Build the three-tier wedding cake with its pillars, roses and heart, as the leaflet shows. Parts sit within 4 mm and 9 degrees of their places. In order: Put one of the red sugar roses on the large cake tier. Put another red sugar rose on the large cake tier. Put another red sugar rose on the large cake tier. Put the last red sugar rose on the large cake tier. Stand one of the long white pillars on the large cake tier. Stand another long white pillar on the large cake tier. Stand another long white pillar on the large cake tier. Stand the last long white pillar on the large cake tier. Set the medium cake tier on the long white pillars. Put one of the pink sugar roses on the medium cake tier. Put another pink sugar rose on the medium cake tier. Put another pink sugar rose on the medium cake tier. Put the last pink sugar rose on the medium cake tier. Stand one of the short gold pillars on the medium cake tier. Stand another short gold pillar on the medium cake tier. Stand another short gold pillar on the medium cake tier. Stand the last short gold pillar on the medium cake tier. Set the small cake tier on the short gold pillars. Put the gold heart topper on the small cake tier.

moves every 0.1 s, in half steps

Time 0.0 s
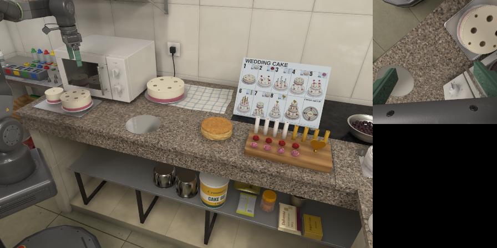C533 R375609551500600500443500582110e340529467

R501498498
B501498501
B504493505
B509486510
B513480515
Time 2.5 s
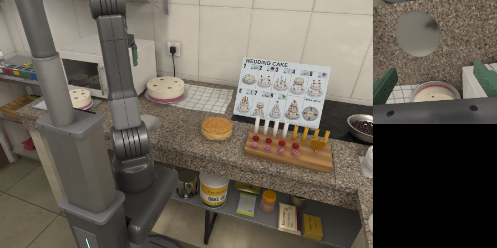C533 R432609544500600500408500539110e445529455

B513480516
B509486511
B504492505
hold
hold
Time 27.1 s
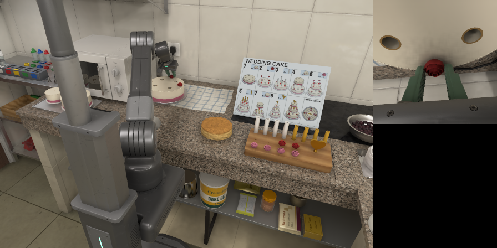C533 R480666643518587547407500536030e457582530

R501498496
R501496496
R501480496
R504462495
R511446485
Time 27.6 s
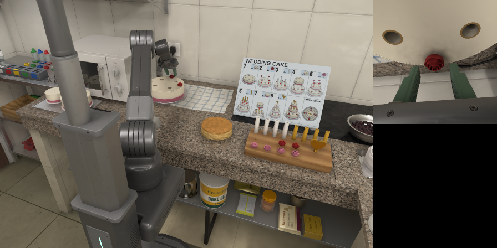C533 R480662643518587547406500535043e457581529

R523440467
R542454440
R559474414
R570486400
R573492395497500501500
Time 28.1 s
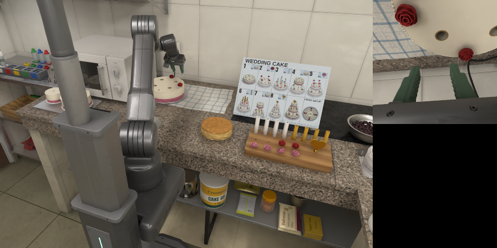C533 R491652628518586547406500535043e463562516

R573496395
R573498395
R571496395
R571496395497500501500
R573496395
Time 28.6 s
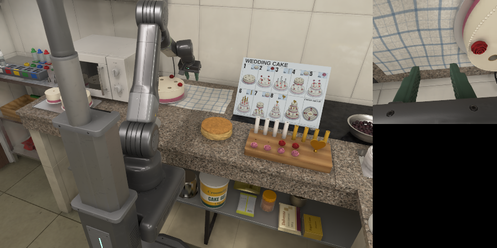C533 R513652596517587546406499535043e473548499

R573496397
R571496397496502499500
R571496395496502501500
R571498395
R573498395497500501500
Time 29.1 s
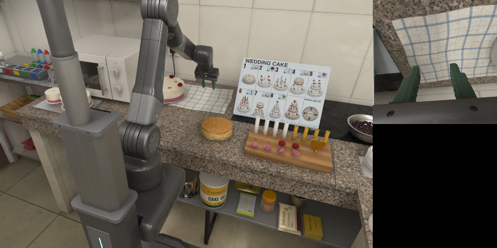C533 R533651567516588544407499536043e481540483

R573496397
R571496397496500499500
R570496394496500499500
R571496397
R571498397497500501500
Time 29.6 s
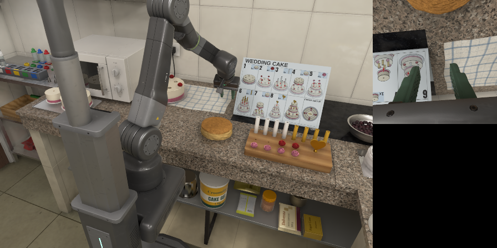C533 R553650538516589543406500535043e488537470

R571498397496500501500
R571496395
R571496395
R571496397497502501500
R570496399
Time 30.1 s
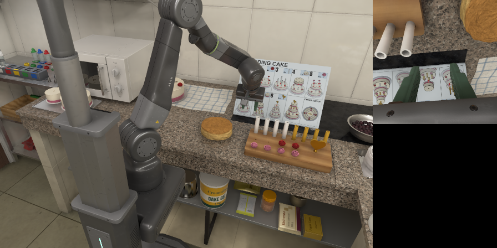C533 R573650509515590541407499536043e498537460

R571496397
R571496397498500499500
R568496398
R567498402498500499500
R557510415
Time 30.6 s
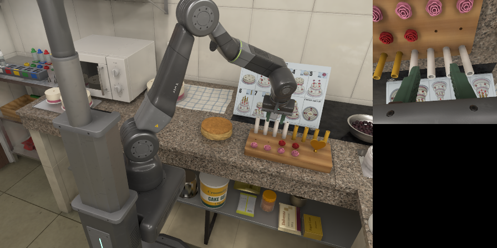C533 R593649481515590540407499536043e510540450

R544520434
R525524462
R507526485
R501516498
hold
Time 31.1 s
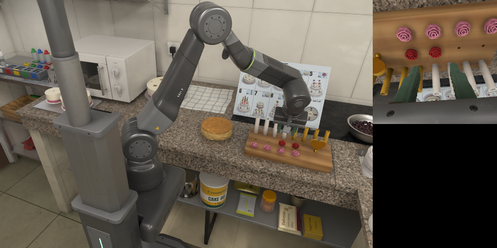C533 R600655471515591540407499536043e517544447

R498498499
hold
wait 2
R495498503
hold
R495500503
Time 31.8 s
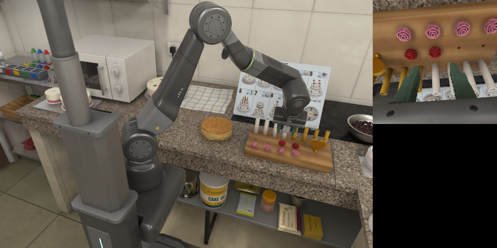C533 R599655472515591540407500536043e517544448

hold
hold
R498498499
R499500502
R503508511
R507522523
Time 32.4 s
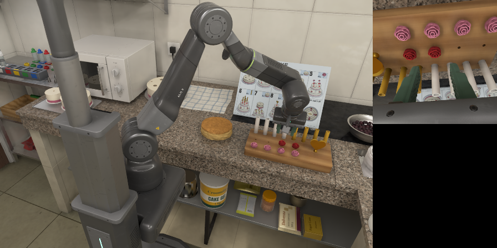C533 R600657473515591540407500536043e518544448

R512538540
R516550547
R514560540
R508562528
R502554513
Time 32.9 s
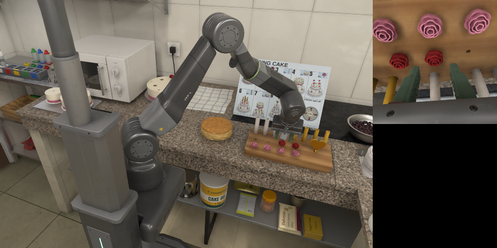C533 R604672483514591540407499536043e527553455

R499540504
R498518499
hold
R497498497
R496498499498500499481
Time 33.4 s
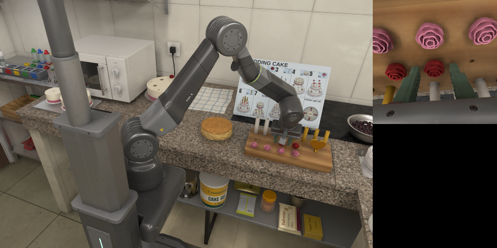C533 R604676483515591540407500536043e530555456

R498498499
hold
hold
R498500499
R498500499500500500494
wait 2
R498492499
R498480499
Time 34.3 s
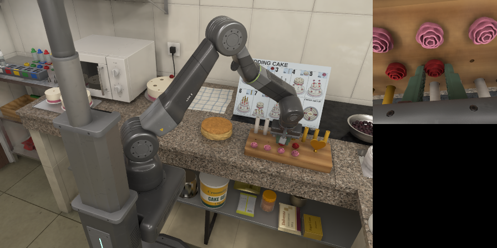C533 R604676483515591539407500536028e530555456

R498464499
R496448501
R487426508
R474408517500496500500
R449412534500492500500
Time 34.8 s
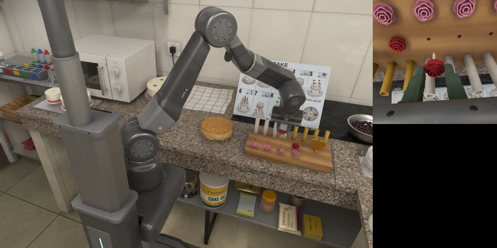C533 R601659485514591539406500535028e520547455

R427428550502490501500
R408450563502484501500
R397466572500480500500
R393476577500476500500
R393480577500472500500
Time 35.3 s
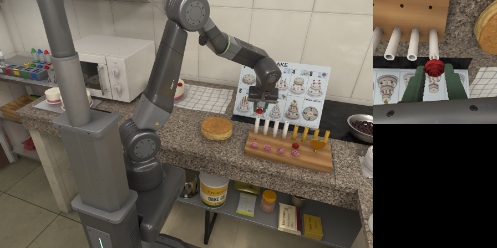C533 R576646503508591541402500519028e500537457

R393482577500470500500
R395484580502468501500
R396486582501466503500
R397488585499464502500
R399490587500462500500
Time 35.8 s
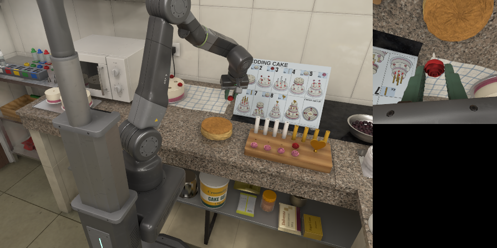C533 R548642526495591541401500488028e487534461

R400492590502462501500
R404496591502462501500
R407498592502462501500
R411500595501462503500
R410504597499464502500
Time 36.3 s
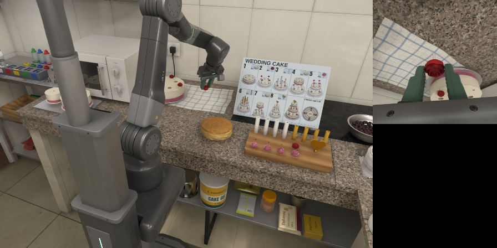C533 R522641552480591537412500453028e482536472

R412506598500466500500
R411506595502466501500
R411506593502470501500
R411506593502474501500
R412508592502476501500
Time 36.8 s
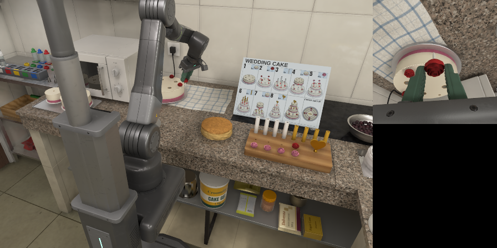C533 R497643579470591529430500429027e477543490

R412508592502478501500
R410508591502484501500
R410510591502488501500
R410510591
R412510592500498500500
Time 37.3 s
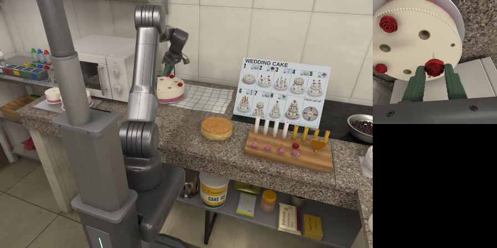C533 R472647605466591525441500420027e468555508

R411508589
R413510588502500501500
R425520577
R441528559
R466530533
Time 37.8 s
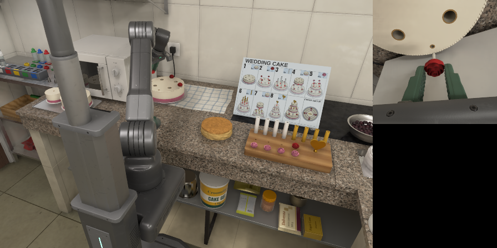C533 R450652627467591524441500419027e457573524

R488526513
R497514501
hold
hold
R503498497
hold
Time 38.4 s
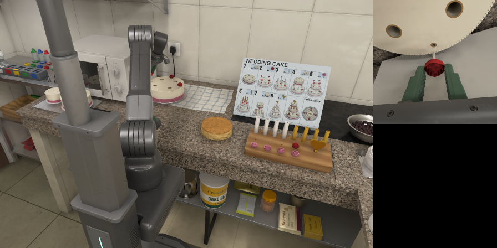C533 R448656629466591525441500419027e456576526

hold
R504498495
R506498494
hold
hold
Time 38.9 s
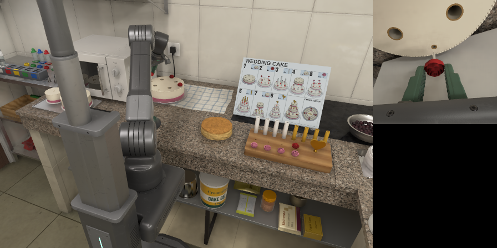C533 R449656629466591525441500419027e457575526

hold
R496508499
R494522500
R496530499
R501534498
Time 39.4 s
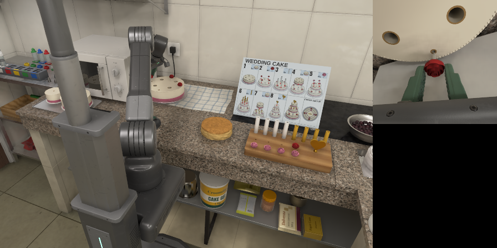C533 R448660629466591525441500419028e456577527

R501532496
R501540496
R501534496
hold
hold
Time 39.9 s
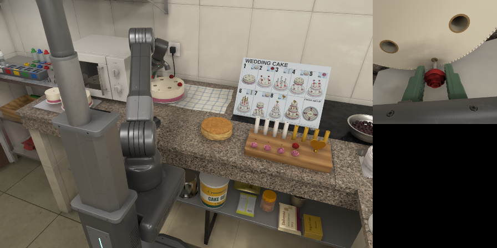C533 R448664629466591525441500419027e457578528

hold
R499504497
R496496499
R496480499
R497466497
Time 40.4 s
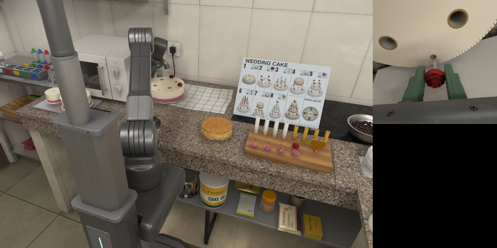C533 R448662630466591525441500419027e456578527

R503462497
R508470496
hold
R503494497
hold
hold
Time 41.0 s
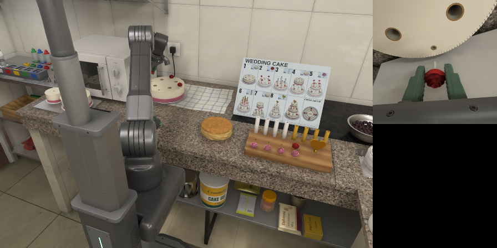C533 R448657629466591525441500419027e457576526

R501500498499500496500
R501504498501500492500
R501512496501500490500
R503518497500500487500
hold
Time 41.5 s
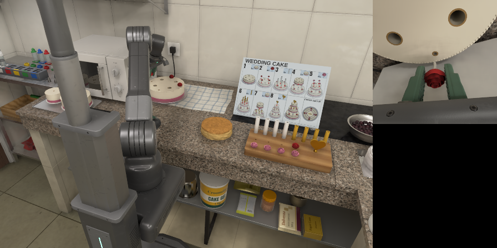C533 R448661629474594524441505419027e454577526

R501502498
hold
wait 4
R499500497
hold
hold
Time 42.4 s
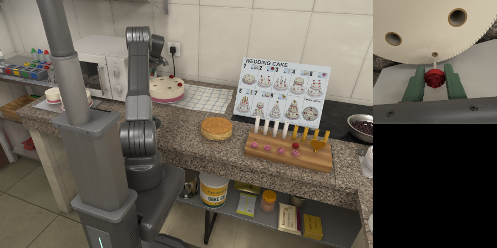C533 R448661629474594524441505419027e454577527

hold
R508504494501500504500
R511512491501500509500
R506514496502500507500
R496512501
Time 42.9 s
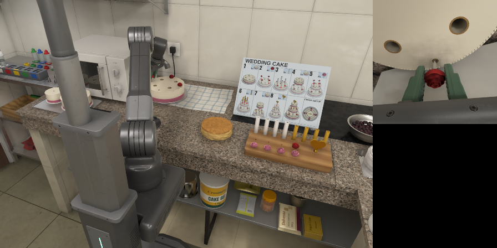C533 R449664629470592525441503419027e456577527

R496510501
R500508500
R503506499
R501506496
hold
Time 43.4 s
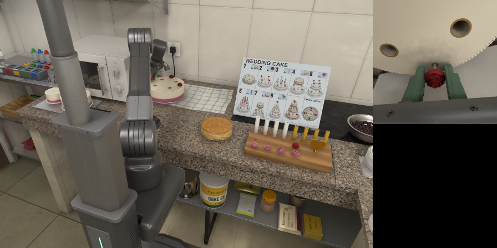C533 R449667629471592525441503419027e455579528

hold
hold
hold
R501498498499500502515
hold
hold
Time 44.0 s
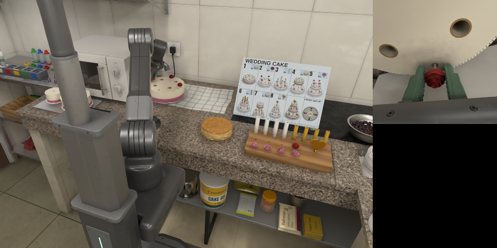C533 R449667629470592525441502419028e455579528

hold
hold
hold
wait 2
R501480496
R504462495
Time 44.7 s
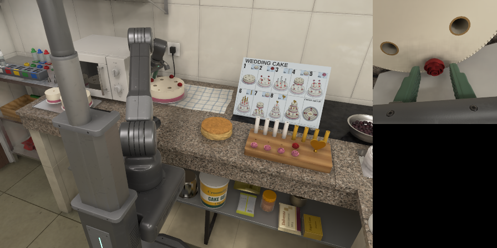C533 R449664629470592525441502419042e456578527

R515444486
R528440471500502500500
R553452446500504500500
R576474426500506500500
R591488414498510499500
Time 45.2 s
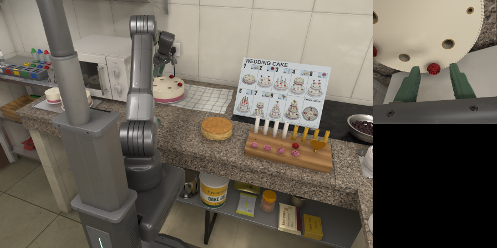C533 R463653616471592526438503422042e461565517

R592494410498512499500
R592496410498516499500
R592496410498518499500
R594496410496520499500
R594496410496522499500
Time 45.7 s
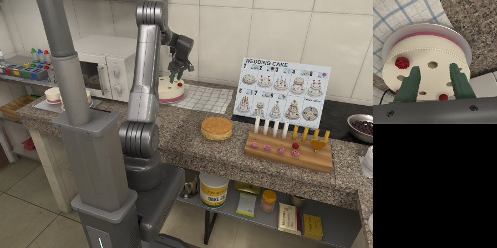C533 R488652591476593529425501434042e472550501

R594496410496524499500
R594496410496526499500
R592496410496526499500
R592498410496528499500
R594498410496528501500
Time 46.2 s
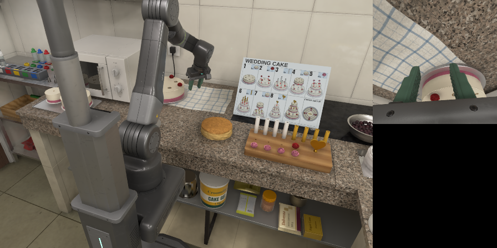C533 R512652569483593531412500452042e480542487

R594496410496530501500
R594496410494530498500
R592496410494530498500
R592496410496530499500
R594496410496530499500
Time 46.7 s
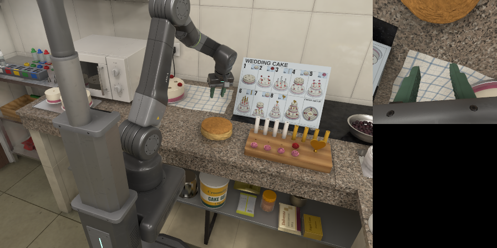C533 R541651541493595531402499482042e488538475

R594498410496530499500
R592498410496530499500
R592496410496528499500
R592496410496526499500
R592496410496526499500
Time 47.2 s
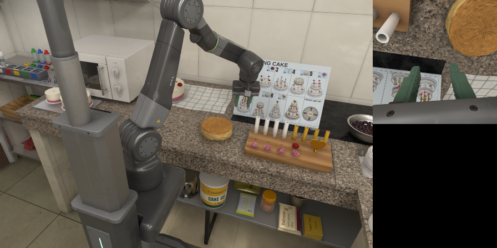C533 R567650516501596529400498509042e498538467

R592496410496524499500
R592496410496522499500
R592496410496520499500
R590498409496518499500
R589496411497516497500
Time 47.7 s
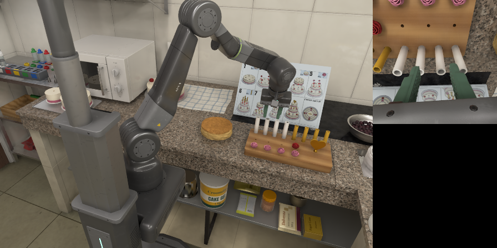C533 R593650491507596526404499529042e510542459

R589496411499512497500
R586498414498510499500
R574508425498508499500
R556518442
R532524466
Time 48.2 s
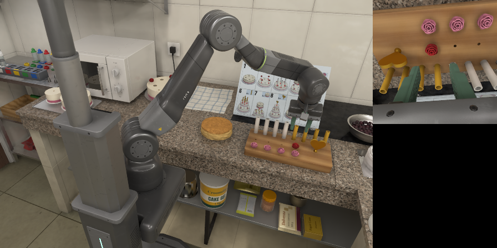C533 R613652471509597524406500535042e525550453

R511524487
R501514498
R498504499
hold
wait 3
R496498501
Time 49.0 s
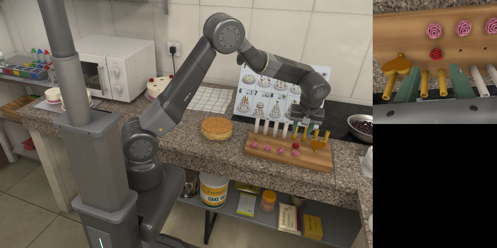C533 R614655470509597524406500535042e528552452

R493498502
hold
hold
hold
R501506504
R505518512
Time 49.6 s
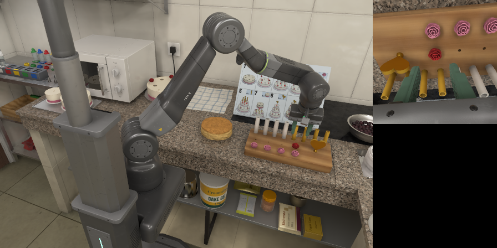C533 R614656471509597524406500535042e528552453

R507534523500502500500
R509548530
R507560530
R506562521
R503556511
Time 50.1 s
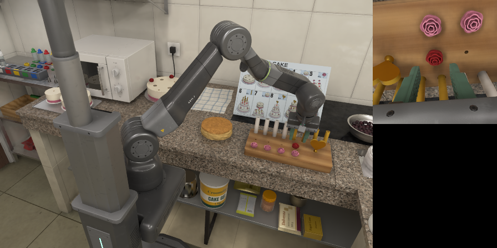C533 R616670478509597524407500536042e535560458

R499546504
R496526499
hold
hold
R496498499500500500481
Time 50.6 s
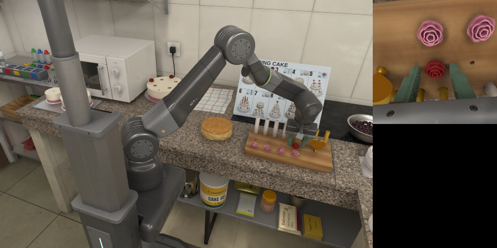C533 R616677478509597524407500536042e537563458

R498498499
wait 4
R496498499500500500494
hold
R498498499
hold
hold
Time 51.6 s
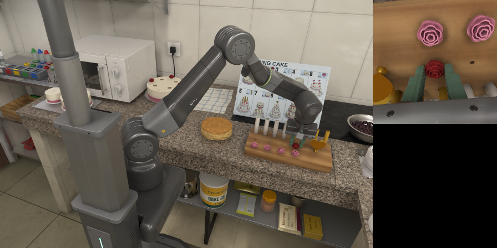C533 R617677478509597524407500536028e537563459

R498490499
R498480499
R496464499
R496448501
R480434508
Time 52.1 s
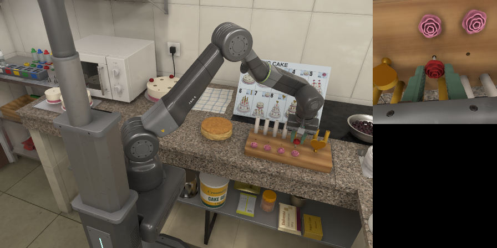C533 R616669478509597524407500536028e534559458

R460426519
R428436534
R404454549
R391466558
R389472559
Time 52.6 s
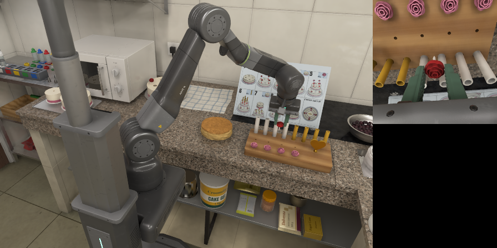C533 R596655489510597524407500536028e515545460

R391474560
R392474562
R391474564
R391476566
R393478566
